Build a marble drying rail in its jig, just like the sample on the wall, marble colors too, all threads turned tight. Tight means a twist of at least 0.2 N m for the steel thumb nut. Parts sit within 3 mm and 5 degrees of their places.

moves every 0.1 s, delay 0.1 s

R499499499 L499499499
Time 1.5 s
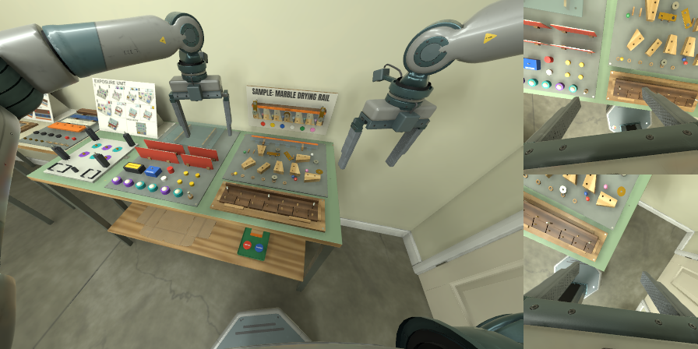C546 R574582341500600500600500508128e631484285 L457581378500600500600500508128e394520321

B502498495
B507493484
B513486469
B518479454
B522473443
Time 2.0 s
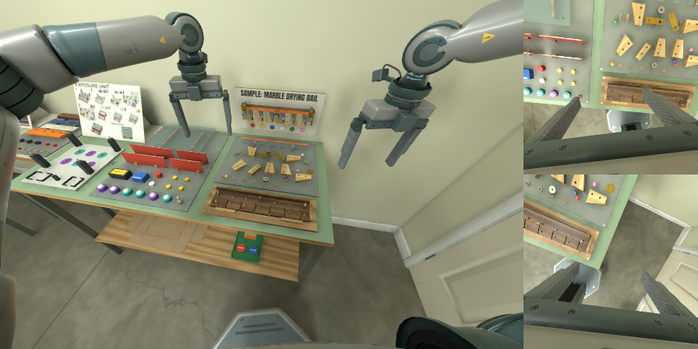C546 R575581342501600500600499508128e633484286 L457581379501600500600499508128e396521322

L505499499 B525469435
B526468431
B526469432
B525471436
B522474443
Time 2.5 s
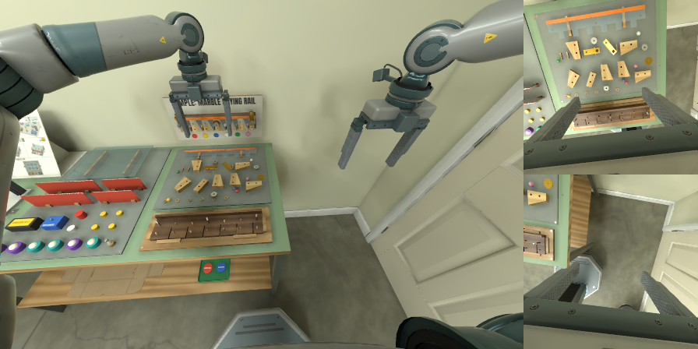C546 R574582341500600500600500508128e631484285 L457581378500600500600500508128e394520321

B517479455
B512486469
B506493484
hold
hold
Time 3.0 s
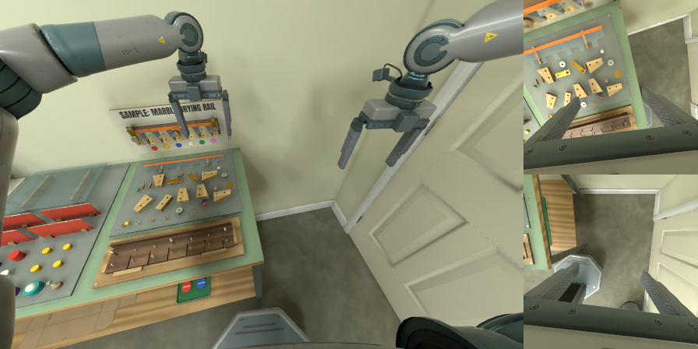C546 R573582341500600500600500508128e631484285 L456581378500600500600500508128e393520321

hold
hold
hold
hold
hold
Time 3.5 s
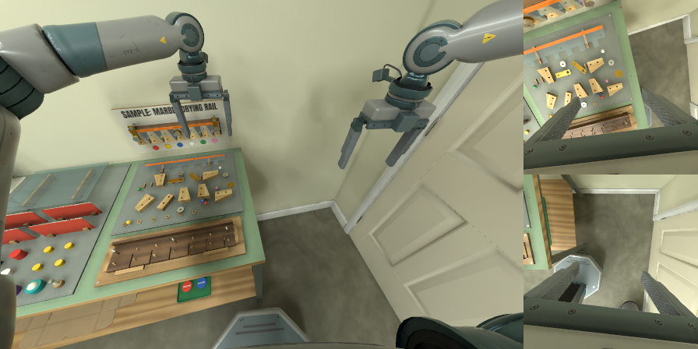C546 R574582341500600500600500508128e631484285 L457581378500600500600500508128e394520321

hold
hold
hold
hold
L495507491500481500460
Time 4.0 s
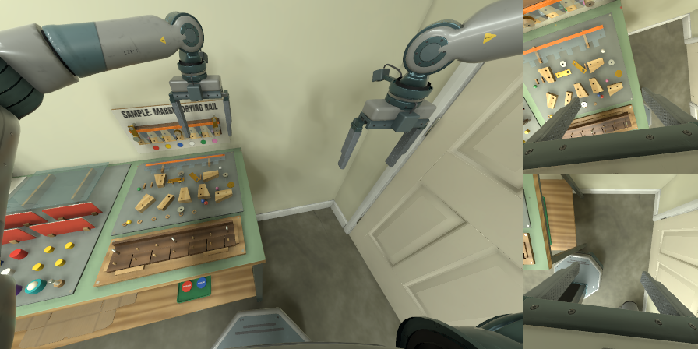C546 R574582342500600500600500508128e631484285 L457581378500600500600500508128e394520321

L489517482500462500460
L481529470500449500460
L475538461500447500460e464510481
L473544456500446500460e461513478
L472546454500446499475e462513476
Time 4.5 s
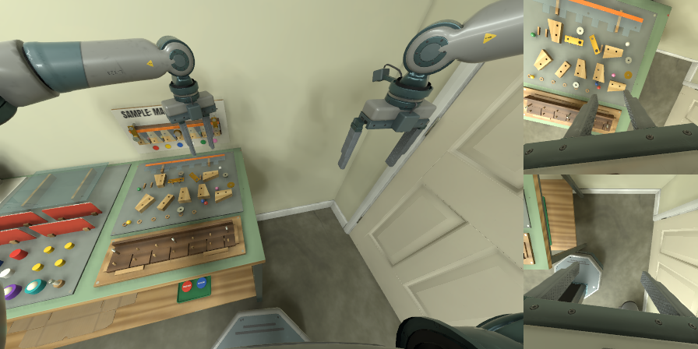C546 R574582342500600500600500508128e631484285 L448597363499600500564500577029e381523314

L473546454500446499500
L474544456500446499500
L478537462499446500500
L483527471499449500500e482510486
L490515483499465500500
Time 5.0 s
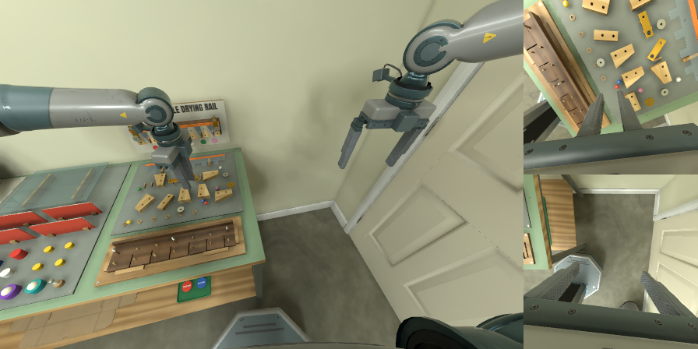C546 R574582342500600500600500508128e631484286 L439613347500600500493500600028e367530304

hold
hold
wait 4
L500499498
L500498498
hold
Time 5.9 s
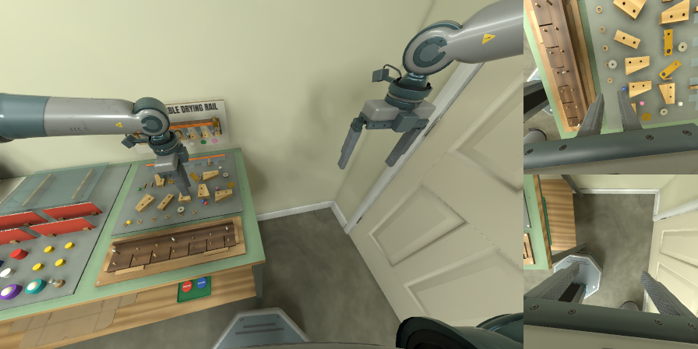C546 R574582342500600500600500508128e631484286 L437615346500600499478500598028e366530303

hold
hold
L505501507500510500500
L510504518500521500500
L518518532500535500500
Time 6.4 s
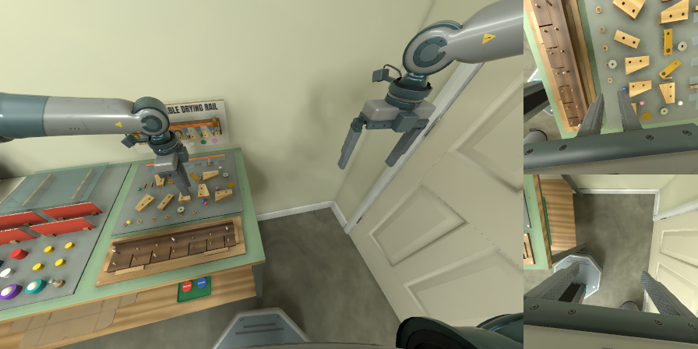C546 R574582342500600500600500508128e631484286 L439616348500600499490501599028e368531306

L524533542501545500500e534520534
L528543548501552500500
L527546549501553500500
L523544541501546499500
L517541530502535499500
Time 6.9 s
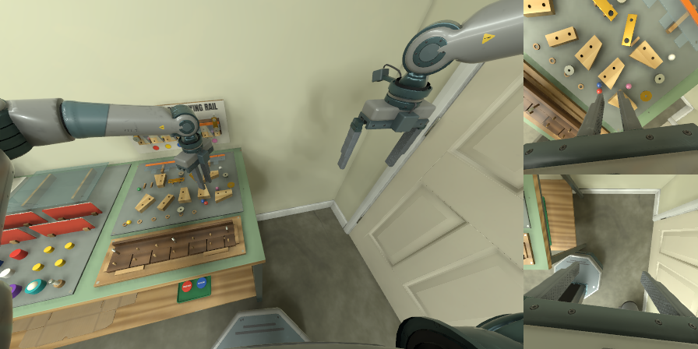C546 R574582342500600500600500508128e631484285 L449632367499600499555501583028e384543320

L510527517502520499500
hold
L500502502501502500500
hold
L499499499
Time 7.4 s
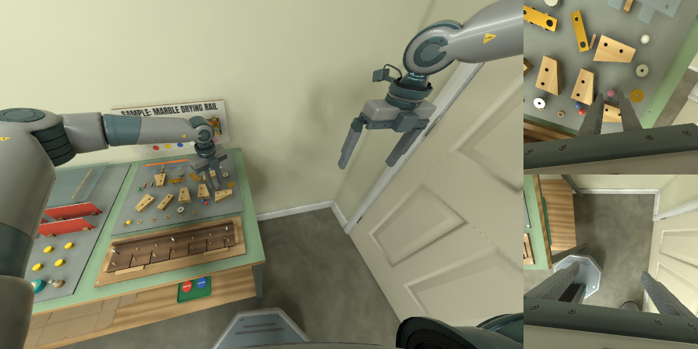C546 R574582341500600500600500508128e631484285 L453641373500600500574500568028e388548323

L499500499
L499507499
L499515499
L500516499
L500512499
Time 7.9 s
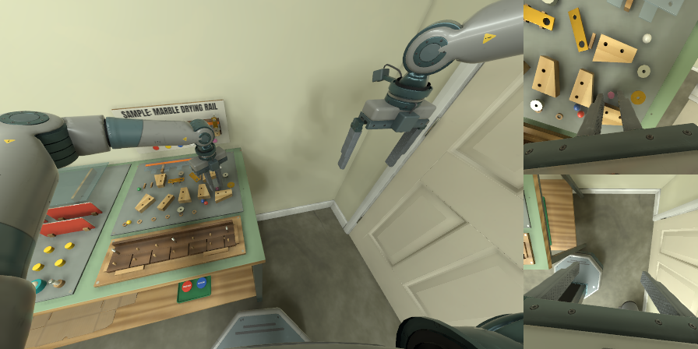C546 R574582342500600500600500508128e631484285 L453645373500600500574500568028e389550323

L500506499
hold
hold
hold
L499499499501500500497
hold
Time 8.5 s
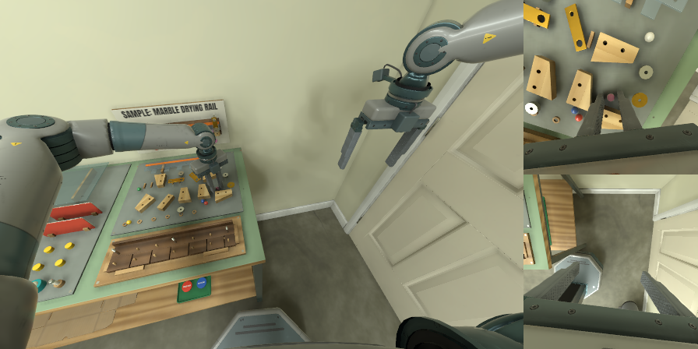C546 R574582341500600500600500508128e631484285 L453647373500600500574500568025e389551324

L499499499500500500497
hold
L500499499500500500497
hold
L500499499500500500497
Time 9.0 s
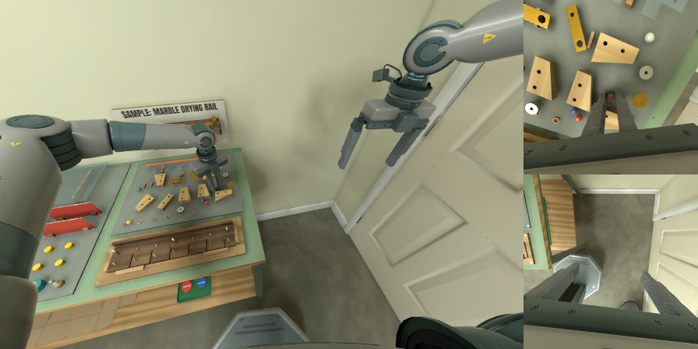C546 R574582341500600500600500508128e631484285 L453647373500600500574500568016e389551324

hold
L499499499500500500497
hold
L500499499500500500497
L500499499
L500493499500500500497
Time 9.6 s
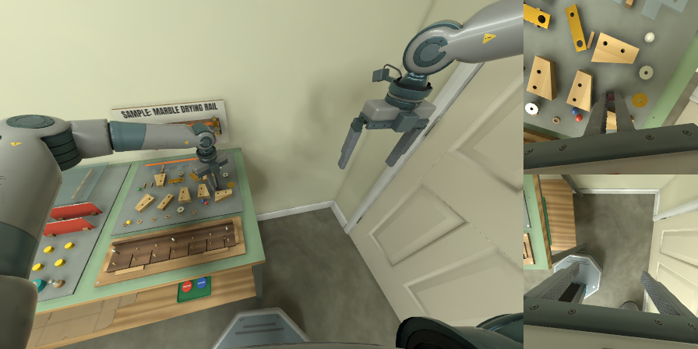C546 R574582341500600500600500508128e631484285 L453647373500600500574500568015e389551324

L499482498
L501473493501497500500e497484498
L503472483500491500500e496481497
L507476470500483500500
L510482456500476500500
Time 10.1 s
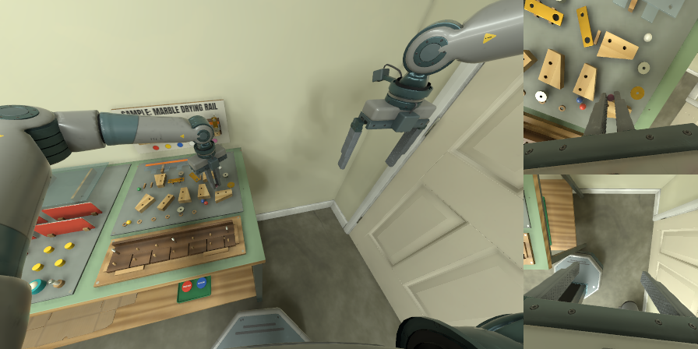C546 R574582341500600500600500508128e631484285 L454636366500600501563500577015e387544322

L513486446500471500500
L513489442499468499500
L514489441499467499500e494490495
L514489441499467499500
L514489441499467500500
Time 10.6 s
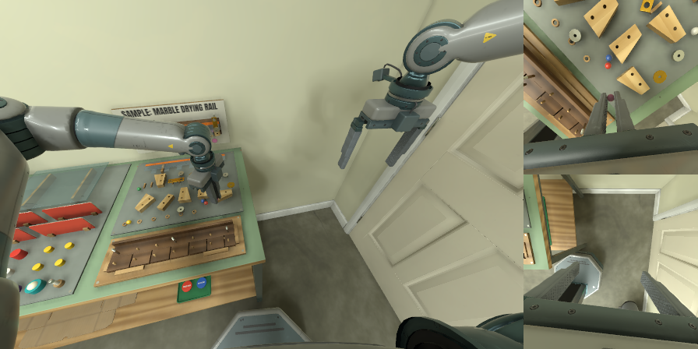C546 R574582342500600500600500508128e631484285 L460631343500600501523499597015e383539319

L514491441499467500500
L513497446499470500500
L510505456499476500500e508504506
L507515470499484499500e508509506
L503524485499492499500e506516505
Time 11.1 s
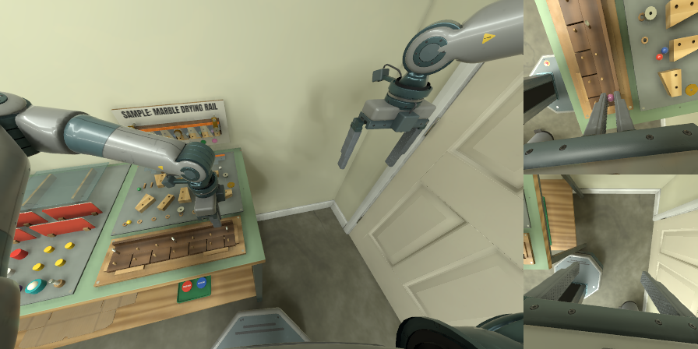C546 R574582342500600500600500508128e631484286 L466632322500600501481499598015e385540321

L500524494e503518503
Le501512501
L500505499500500500500
L500500499
hold
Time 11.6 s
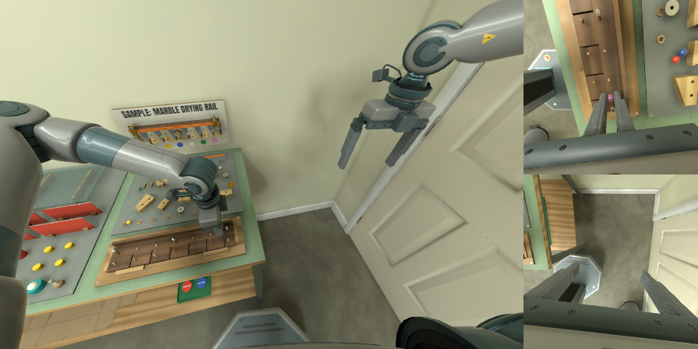C546 R574582342500600500600500508128e631484286 L466638320500600500478500598015e386544322

hold
L500505499
L500510499
L500511499
L500508500
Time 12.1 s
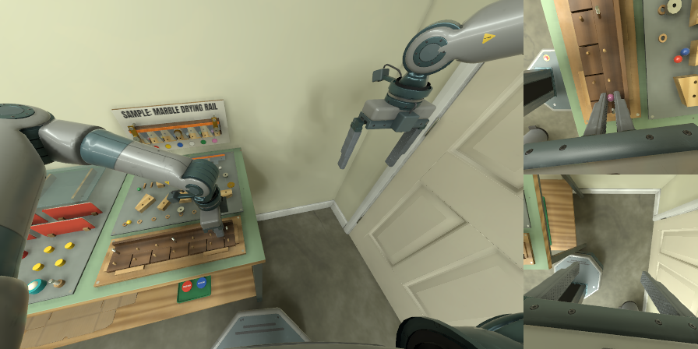C546 R574582342500600500600500508128e631484286 L466641320500600500478500598015e386546322

hold
L499501499
hold
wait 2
L500499499500500500513
hold
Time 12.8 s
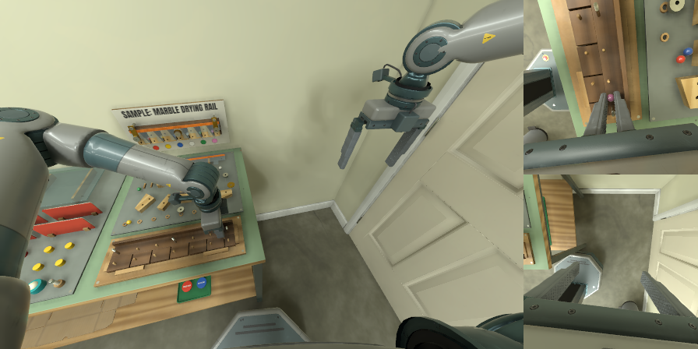C546 R574582342500600500600500508128e631484286 L466642321500600500478500598015e386547322

hold
hold
L499496499
L499482499
L499468501
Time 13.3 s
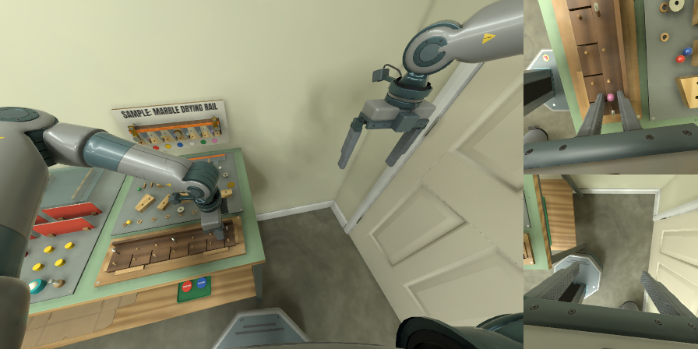C546 R574582342500600500600500508128e631484285 L466638321500600500478500598028e386546322

L498466511500504500500
L495475523500510500500
L491489541500517500500e496491496
L489499555500522500500e497496498
L488504564500525500500
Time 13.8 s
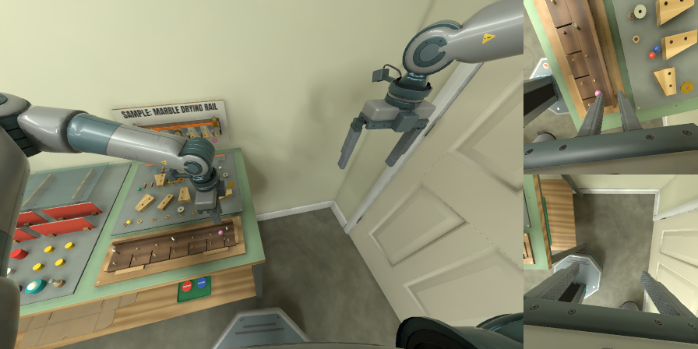C546 R574582342500600500600500508128e631484286 L463631337500600500501500600028e384539320

L488505566501526500500
L488505566501527500500
L488505565501527500500
L487505565501526500500
L487505565501526500500e521511513
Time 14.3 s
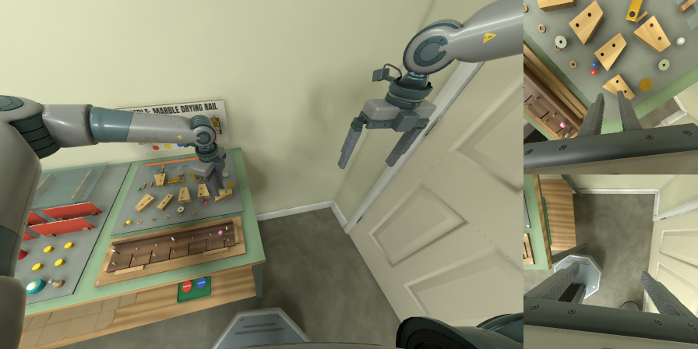C546 R574582342500600500600500508128e631484285 L458633364500600499538501593028e388543323

L487505566502526500500e524512514
L488506566502527500500e530513516
L488506566502527500500
L489506564502526500500
L490511554502522500500
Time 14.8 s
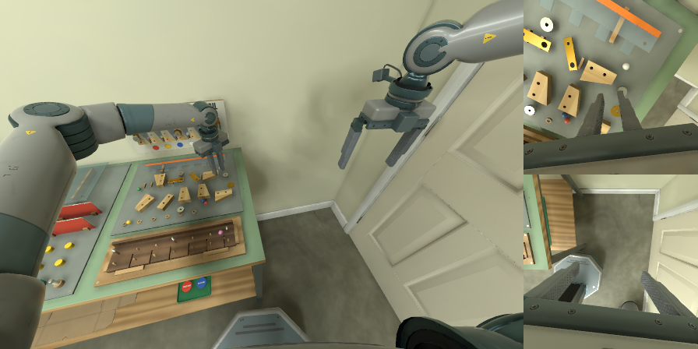C546 R574582341500600500600500508128e631484285 L452636398501600499575500567028e401549329

L492515540502517501500
L495513522
L498506509
L499501501501501500500
hold
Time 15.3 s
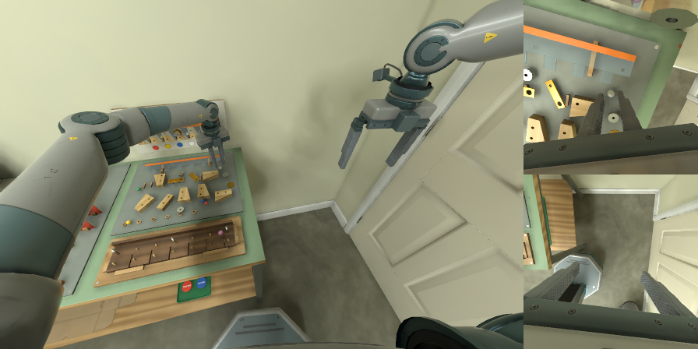C546 R574582341500600500600500508128e631484285 L450640406500600500582500558028e410554332

hold
hold
L500508500
L500515500501500501500
L500517499
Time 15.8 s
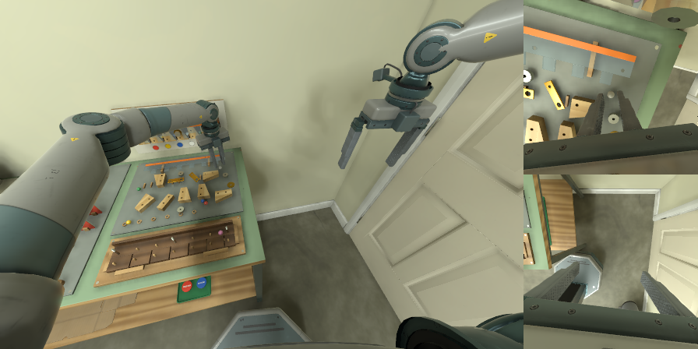C546 R574582341500600500600500508128e631484285 L450643406500600500582500557028e411556333

L500512498
L500506498
hold
hold
hold
L499499499500500500497
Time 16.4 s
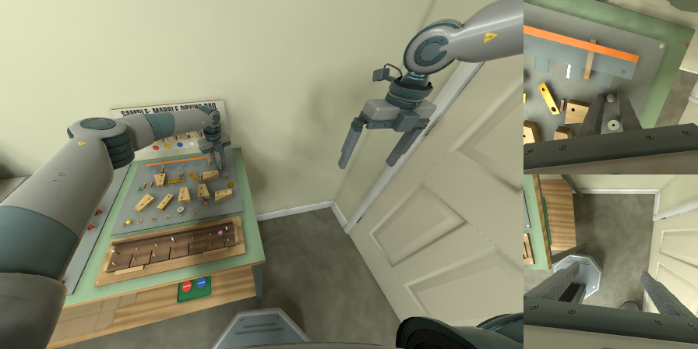C546 R574582341500600500600500508128e631484285 L451647406499600501582500557028e411558333

hold
L500499498500500500497
L500499498
L499499499500500499497
L499499499
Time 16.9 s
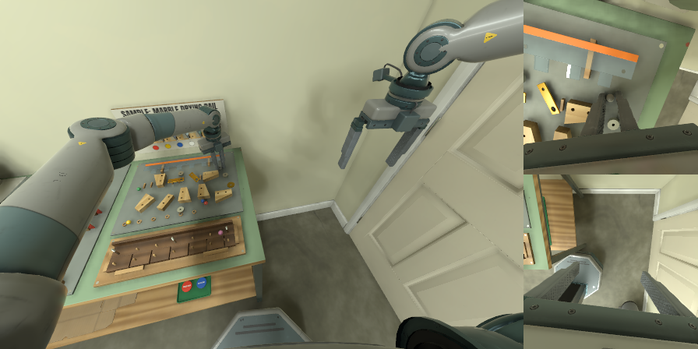C546 R574582341500600500600500508128e631484285 L451647406500600500582500557019e411558333

L499499499500500500497
hold
L500499499500500500497
hold
L499493498500500500497
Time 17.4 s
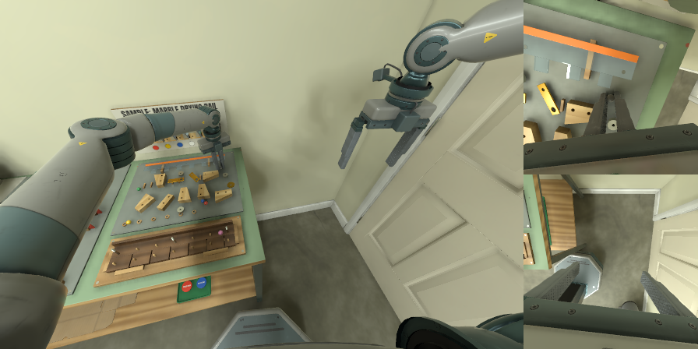C546 R574582341500600500600500508128e631484285 L451647406500600500582500557015e411558333

L499481498
L498473493501498500497
L497472482500494500500
L494479467500488500500
L492485452500483500500
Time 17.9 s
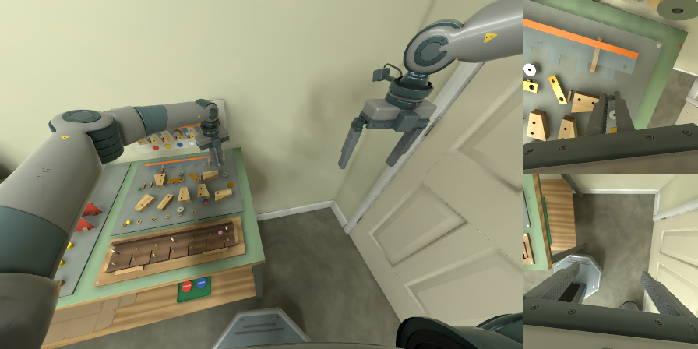C546 R574582341500600500600500508128e631484285 L450637398499600501576500565015e404551330

L490491441500479500500e454482479
L490493436499477499500e457482478
L490493435499477499500e461486478
L490494435499477499500
L490493436498477500500
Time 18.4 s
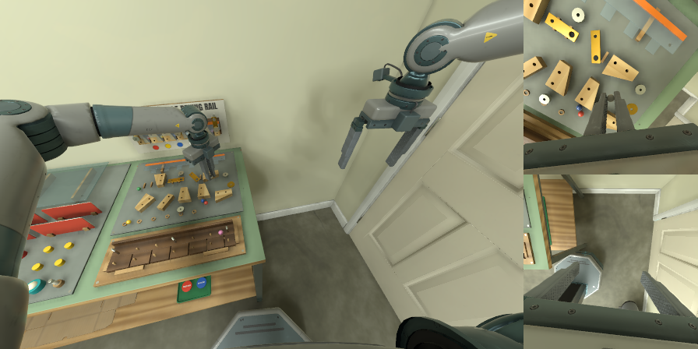C546 R574581341500600500600500508128e631484285 L446633371499600502549499587015e383543320

L490494436498476500500
L491494436498476500500
L490494435499477500500e472492476
L490494435499477499500
L490494435499477499500
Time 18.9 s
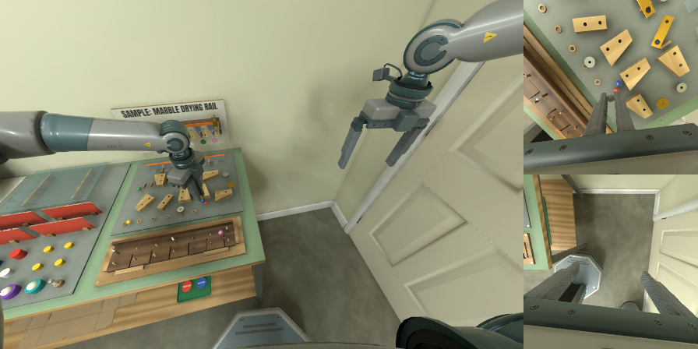C546 R574581342500600500600500508128e631484285 L442631345499600501517499598015e369539308

L491494436498477500500
L491494436498477500500e480498478
L492498442499479500500
L493506452499482500500
L495515468499488500500
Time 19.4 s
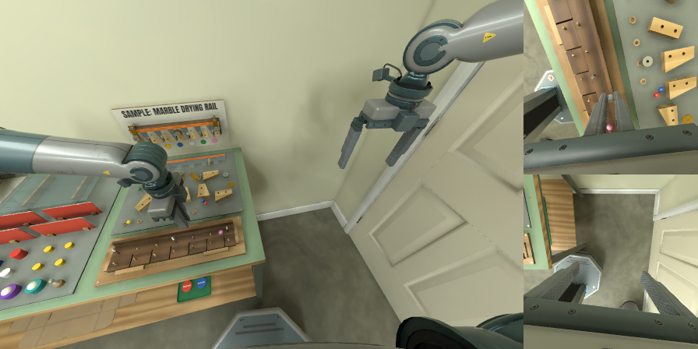C546 R574582342500600500600500508128e631484286 L438630318500600501483499599015e359540298

L497525483
L499524494
L500515498
hold
hold
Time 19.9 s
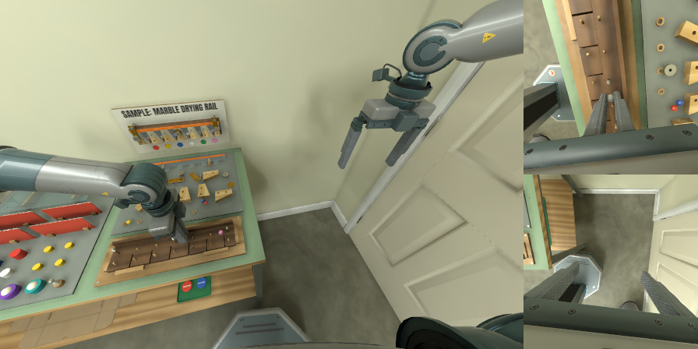C546 R574582342500600500600500508128e631484286 L438638314500600500478500598015e359546298

hold
L500505499
L500511499
L500512499
L500508499
